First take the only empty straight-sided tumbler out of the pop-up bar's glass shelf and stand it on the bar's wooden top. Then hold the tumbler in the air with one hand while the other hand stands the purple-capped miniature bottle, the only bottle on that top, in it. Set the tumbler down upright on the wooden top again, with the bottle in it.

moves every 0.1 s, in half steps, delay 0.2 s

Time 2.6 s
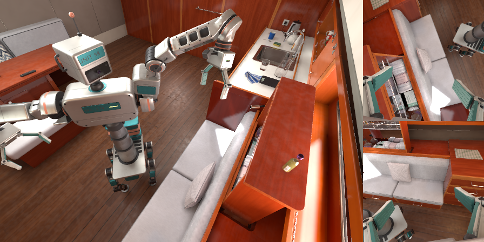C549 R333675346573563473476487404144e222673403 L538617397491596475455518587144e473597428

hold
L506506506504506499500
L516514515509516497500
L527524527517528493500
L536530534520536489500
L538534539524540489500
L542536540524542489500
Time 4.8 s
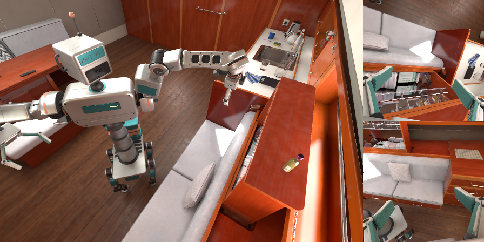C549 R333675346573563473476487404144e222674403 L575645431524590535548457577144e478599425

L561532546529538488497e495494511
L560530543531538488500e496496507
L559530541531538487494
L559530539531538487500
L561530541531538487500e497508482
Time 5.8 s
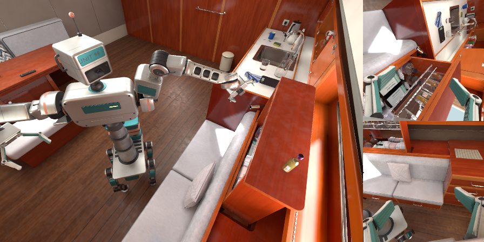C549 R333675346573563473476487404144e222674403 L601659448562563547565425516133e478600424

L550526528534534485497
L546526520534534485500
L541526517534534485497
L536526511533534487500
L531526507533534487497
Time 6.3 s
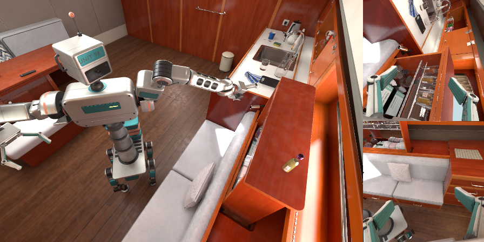C549 R333675346573563473476487404144e222674403 L612664454579545542556420481124e482606415

L528524498533534487500e537636392
L523524494534534485500e540648402
L519522487534534485497e539650420
L514522481534534483495e538644438
L508522475534534483500e531636453
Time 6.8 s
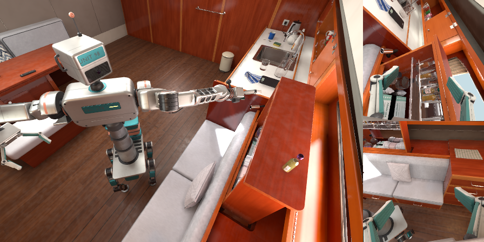C549 R333675346573563473476487404144e222674403 L619670455591528530540424449118e488630394

L502522471534534483497e527624466
L498524466534534485500e523614478
L495524463534534485497
L492526458534534485500
L491526455534534485497
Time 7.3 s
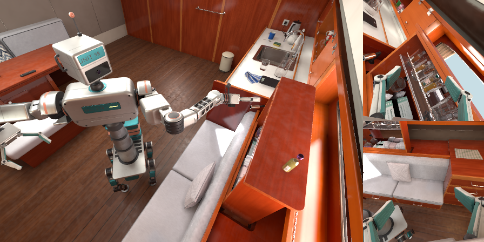C549 R333675346573563473476487404144e222674403 L620675450599512511516437424110e495658383

L490528451534534485500
L489528447533534487497
L491528441531534487500
L495526434531534487500
L501526427533534487500e508560507
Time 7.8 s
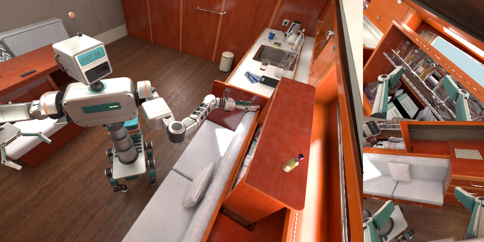C549 R333675346573563473476487404144e222674403 L617680439599501488490457410104e498676382

L507522421533534487500e511560512
L518520413533534487500e511554512
L530516407533534487500
L545516407531532488500
L559512409530532490500
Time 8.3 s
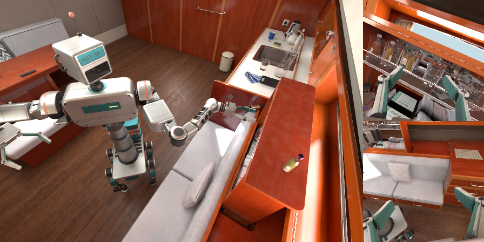C549 R333675346573563473476487404144e222673403 L619685423593498464464482408103e500688384

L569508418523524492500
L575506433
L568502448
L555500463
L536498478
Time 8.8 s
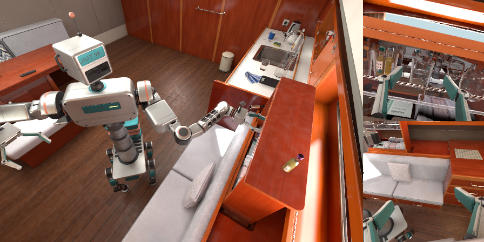C549 R333675346573563473476487404144e222674403 L632687405585500448448500415103e507694390

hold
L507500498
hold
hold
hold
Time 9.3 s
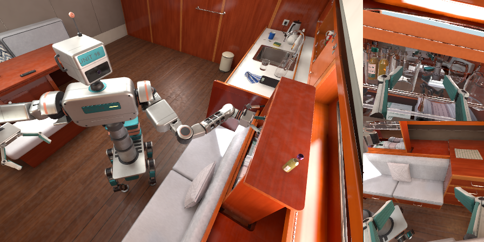C549 R333675346573563473476487404144e222674403 L638687401585500448448500415104e510695393

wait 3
L507504512500500500497
L517508526500500500493
L529516542
L535520548500502500491
L542522542
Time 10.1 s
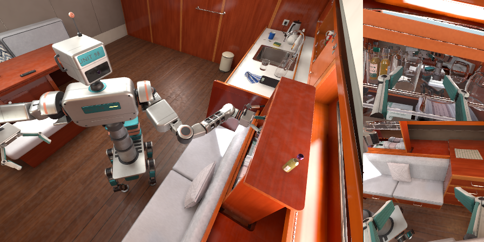C549 R333675346573563474476487404144e222674403 L639688403585500448448500415103e511695394

L542518527
L537512509
L528508498
L516504495
L507502496
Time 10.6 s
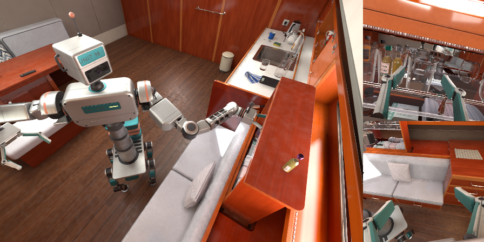C549 R333675346573563473476487404144e222674403 L647692410585500447447500415094e519697403

hold
hold
L511504493
L519506485
L527508479
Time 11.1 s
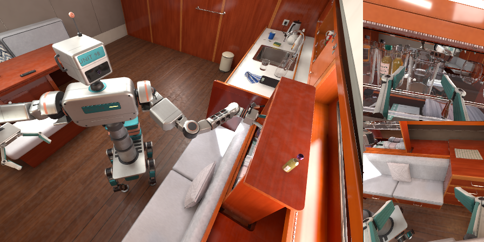C549 R333675346573563473476487404144e222674403 L649692410585500447447500415095e520697404

L526508477
L519504479
L510502482
L502500486
L498500487
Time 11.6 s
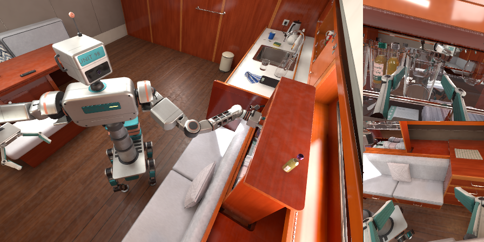C549 R333675346573563473476487404144e222674403 L654694405585500447447500415095e521698406

hold
L501500496
L511500499
L519500500
L527500494
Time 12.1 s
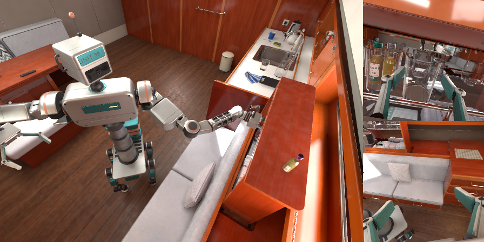C549 R333675346573563473476487404144e222674403 L654694403585500447447500415094e521698405

L528500490
L526500485
L521500487
L513500491
hold
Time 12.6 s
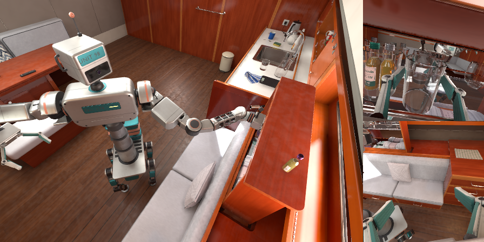C549 R333675346573563473476487404144e222674403 L660694401585500447447500415094e524697409

hold
hold
L500500500500500500475
hold
hold
L500500500
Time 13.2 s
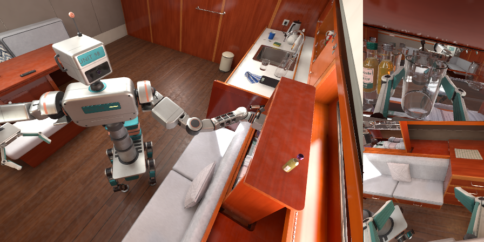C549 R333675346573563473476487404144e222674403 L661694401585500447447500415092e525697410

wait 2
L498484501
L494466505
L486448510
L477442514
L477448514
